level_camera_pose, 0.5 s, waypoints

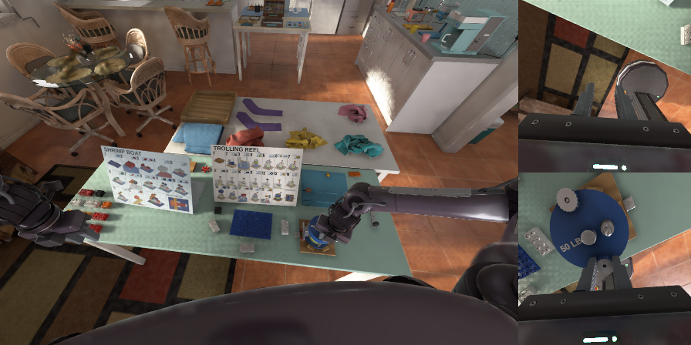R 257 718 232, 0 100 0, 87 0 -49, 23. L -490 531 170, 0 100 0, 98 0 19, 31. Base. Camera 853, 0 79 61, 100 0 0
R564680308500600500587500451023 L377633293500600500598500519031 B500500500

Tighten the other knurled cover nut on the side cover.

R564680308500600500493500400018 L377633292
